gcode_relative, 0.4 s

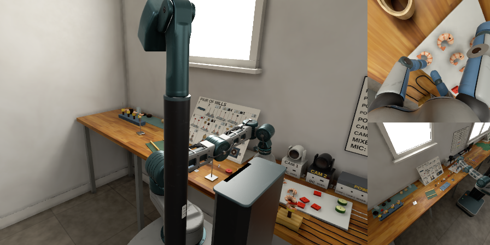R 15 -538 910, -7 -6 -100, -99 -10 8, 20, tips 0 -20 158, 124 0 138, 0 19 157, -124 0 138. Base. Camera -364 475 1558, 64 -70 -33, -73 -68 2

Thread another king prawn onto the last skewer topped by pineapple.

G91 G1 X0.0 Y-0.3 Z-24.9 A0.0 B0.0 C-0.5 S19.6
